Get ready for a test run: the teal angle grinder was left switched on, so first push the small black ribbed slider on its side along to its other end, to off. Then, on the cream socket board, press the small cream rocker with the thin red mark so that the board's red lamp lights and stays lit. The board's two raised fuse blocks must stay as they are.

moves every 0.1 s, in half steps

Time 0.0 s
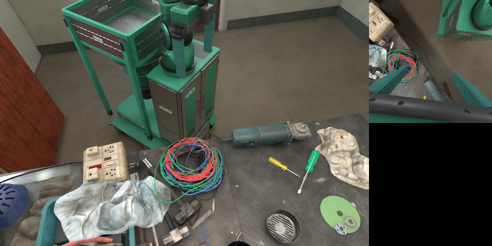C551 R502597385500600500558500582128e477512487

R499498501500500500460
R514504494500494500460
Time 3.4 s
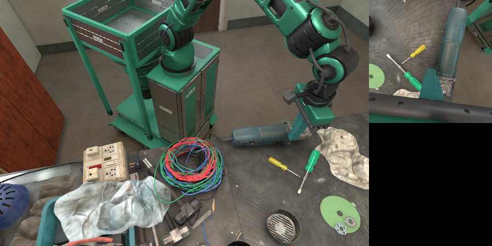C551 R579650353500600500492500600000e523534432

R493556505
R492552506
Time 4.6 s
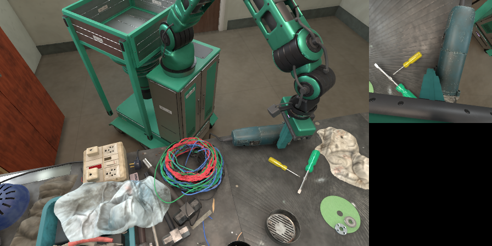C551 R574662354500600500492500600000e524536430

hold
R501472499
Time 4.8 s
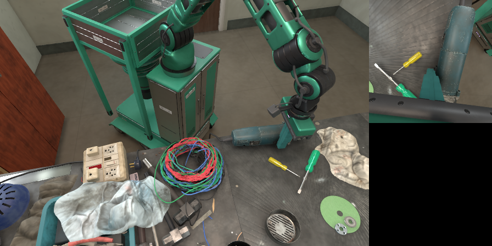C551 R574662354500600500492500600000e524536430

R500444494500498500500
R484418488500496500500
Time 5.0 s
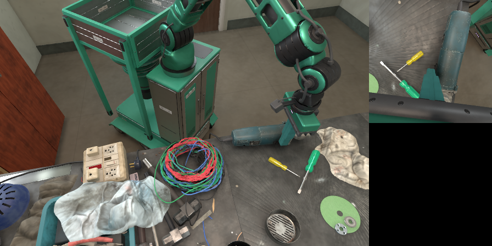C551 R574654353500600500491500600000e523534431

R462410485500496500500
R434418486500496500500
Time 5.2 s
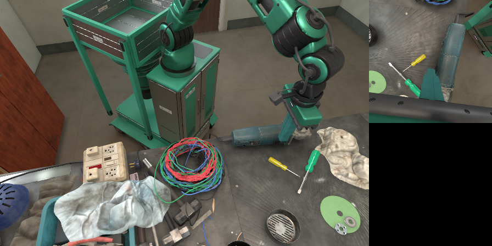C551 R569645351500600500490500599000e520532433

R412436487500496500500
R398456488500496500500
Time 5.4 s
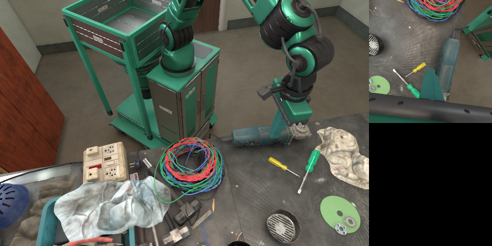C551 R558639349500600499488501599000e515529436

R395466491500496500500
R392476491501496501500
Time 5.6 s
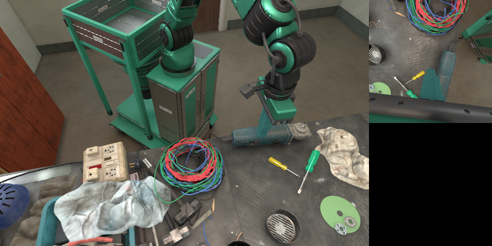C551 R547636348500600499487501599000e510526438

R386480491501496501500
R391486492500496500500
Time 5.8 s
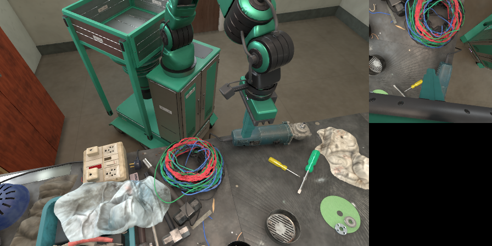C551 R535634346500600500485500599000e506524439

R388486492500496500500
R388490492500496500500
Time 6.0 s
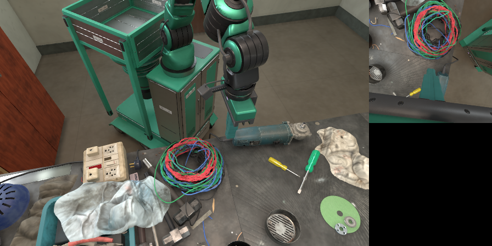C551 R523633345500600500483500599000e502523440

R389494494500496500500
R388496495
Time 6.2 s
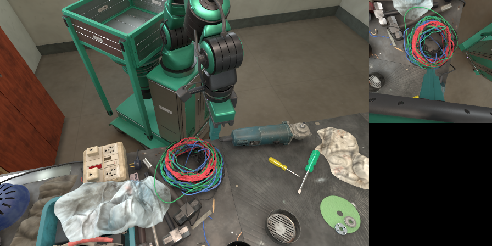C551 R511633344501600500482500598000e499522440

R386498494501496501500
R388500492
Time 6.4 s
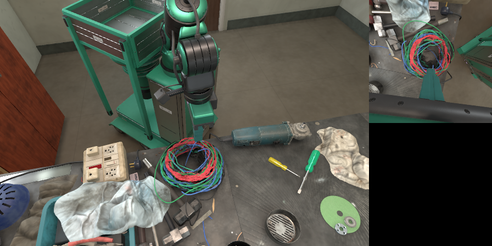C551 R499633343500600500481500598000e496522439

R386502494499496501500
R388502495499496501500e479512470
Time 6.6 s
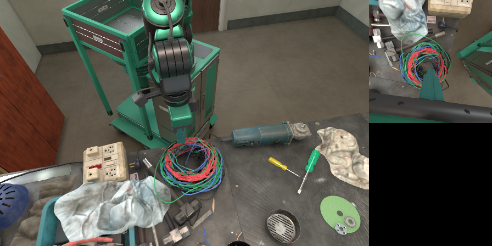C551 R487633342500600500479500598000e493523438

R389506494500496500500
R385508493500496500500
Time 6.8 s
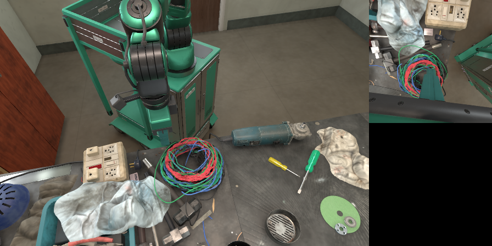C551 R475634341500600500478500598000e489523436

R389510494500496500500
R386512494500496500500
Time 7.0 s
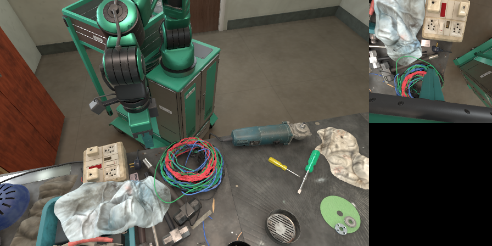C551 R463635340500600500476500597000e486525433

R388514492
R391516492499496501500
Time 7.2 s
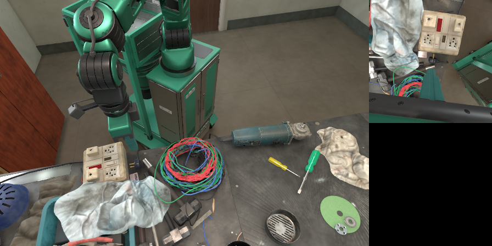C551 R452637339500600500475500597000e482527429

R392522494
R408522494500496500500
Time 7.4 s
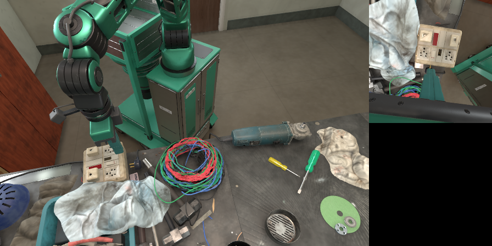C551 R440640338500600500474500596000e478529424

R429518495500496500500
R462510498
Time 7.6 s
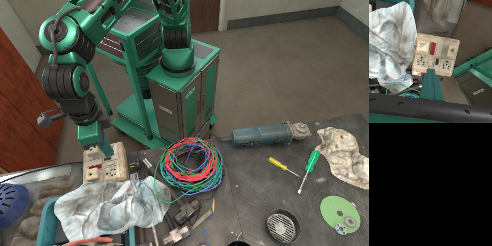C551 R434641337500600500472500596000e474532421

hold
R499498501
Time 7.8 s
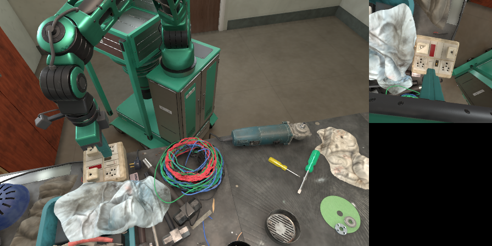C551 R434641337500600500472500596000e474532420

hold
R496502499
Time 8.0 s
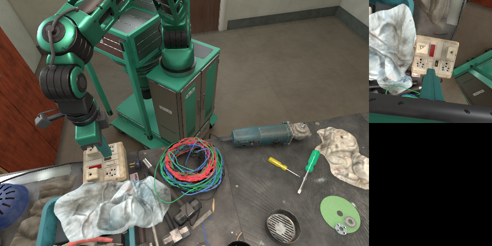C551 R434641337500600500472500596000e474532420

R481520494
R467540492500502500500
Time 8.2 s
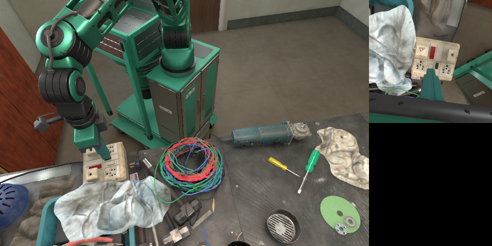C551 R432643336500600500472500596000e473533419

R473546494
R487542496
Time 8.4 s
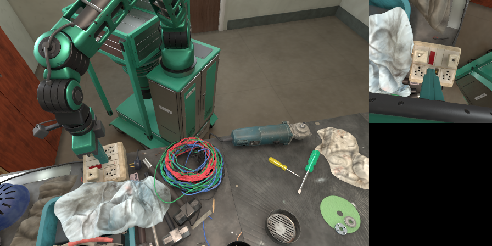C551 R429649335500600500473500596000e471536416

R493530499
R496520502
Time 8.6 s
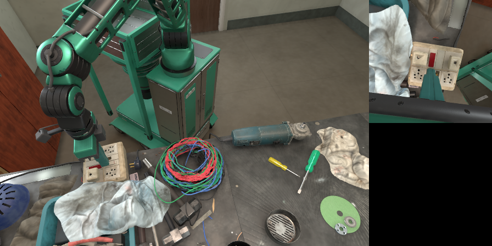C551 R428653335500600500473500596000e471537414

R499508501
hold
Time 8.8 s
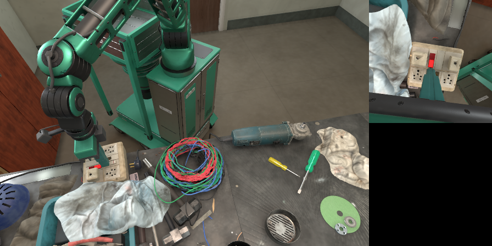C551 R428653335500600500473500596000e471537414

hold
R501474501
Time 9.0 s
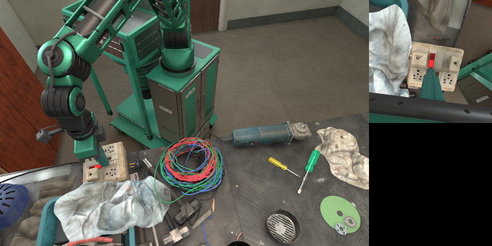C551 R428653335500600500473500596000e471537414

R504446501500500500540
R506424503499502499540
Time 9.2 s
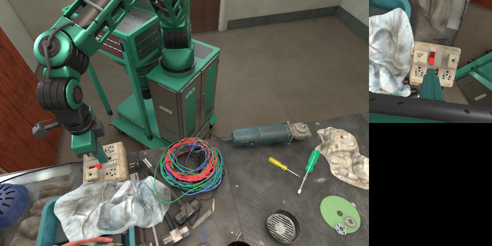C551 R429646335500600500473500596000e472535416

R510418504500502500540
R516416506500500500540
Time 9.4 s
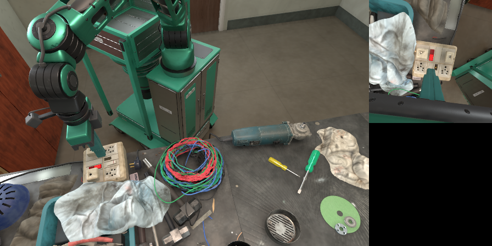C551 R431637336500600500474500597003e471533420

R526418507500498500540
R524428509500500500540
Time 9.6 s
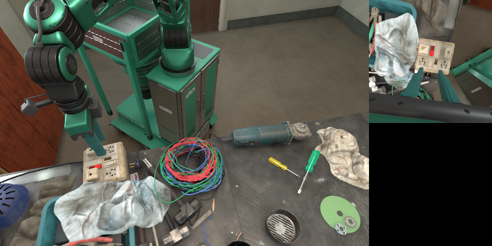C551 R434628337499600499473500596055e472530424

R526444507501500499540
R514468505501500499540
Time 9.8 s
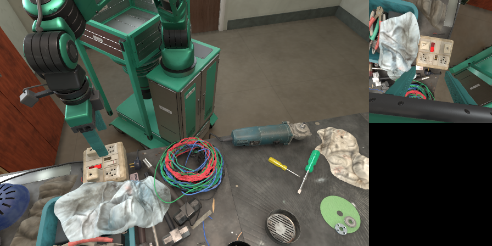C551 R436623337500600500473500596095e473528427

R504488504501500499540
R499500501500500500529
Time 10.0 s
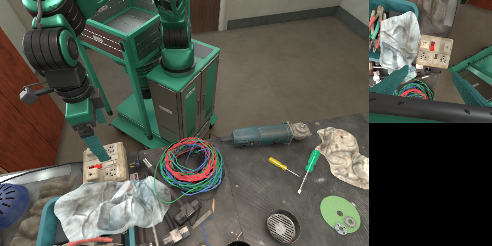C551 R437622338500600500473500596128e472528428

hold
hold
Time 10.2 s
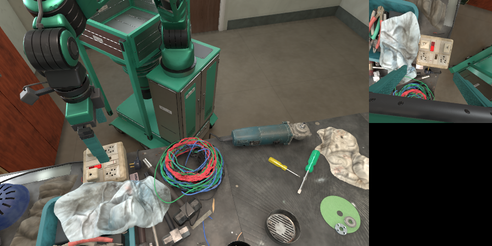C551 R437623337499600500473500596128e473527428

hold
hold
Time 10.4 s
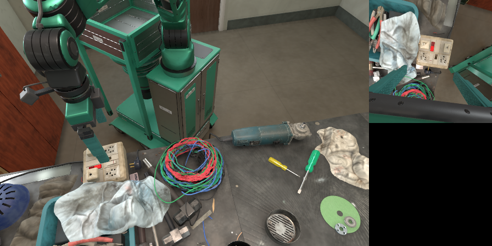C551 R437623337499600500473500596128e473527428

R499500501
R500500500
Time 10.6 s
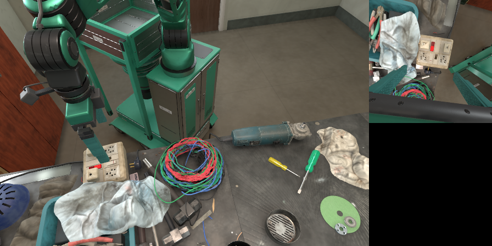C551 R437623338499600500473500596128e473527428

hold
hold
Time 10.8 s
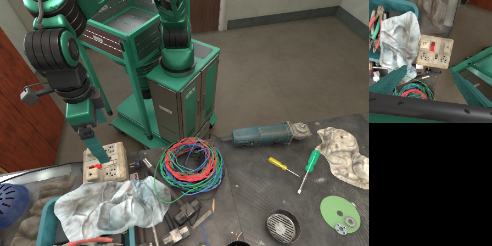C551 R437623337499600500473500596128e473528428

hold
hold
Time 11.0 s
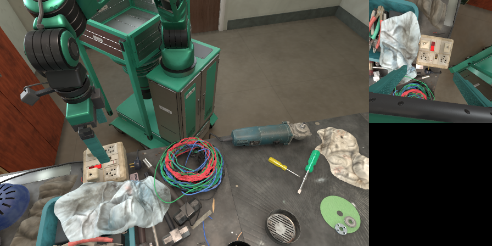C551 R437623337499600500473500596128e473528428

hold
hold
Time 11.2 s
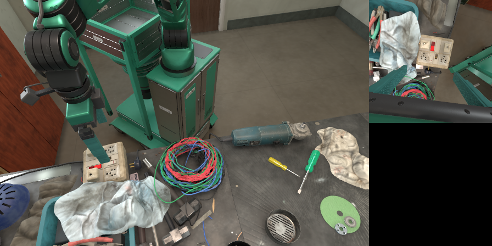C551 R437623337499600500473500596128e473528428

hold
hold
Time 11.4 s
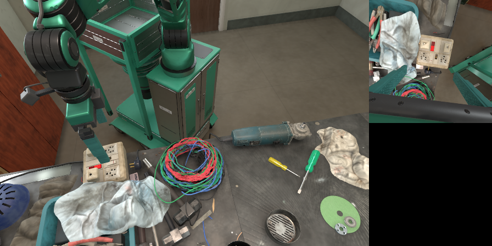C551 R437623337499600500473500596128e473528428

hold
hold
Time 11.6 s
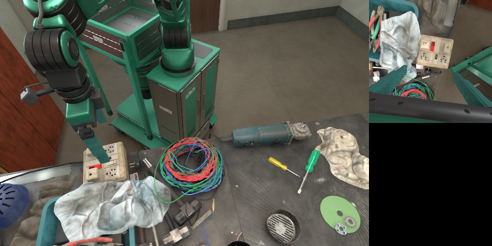C551 R437623337499600500473500596128e473528428

hold
hold
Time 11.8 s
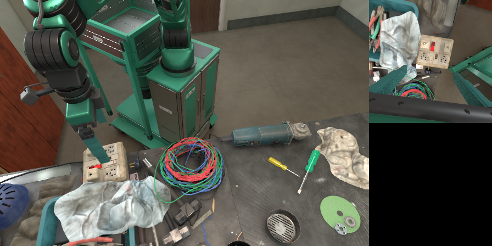C551 R437623337499600500473500596128e473528428

hold
hold
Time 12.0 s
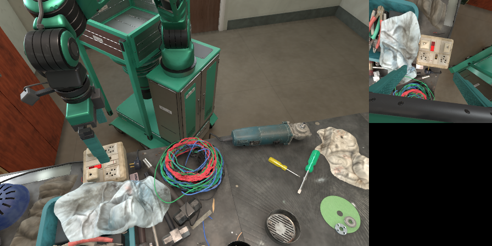C551 R437623337499600500473500596128e473528428

done
